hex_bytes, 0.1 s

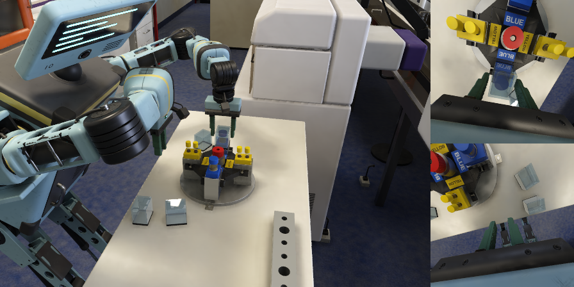R -153 553 884, 0 100 0, -24 0 -97, 25. L 32 585 1037, 1 100 0, -98 1 18, 55. Base. Camera 727, 1 52 86, 100 -1 0

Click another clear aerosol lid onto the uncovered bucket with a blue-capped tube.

800800800800800800C578008008008008008007FA800800800
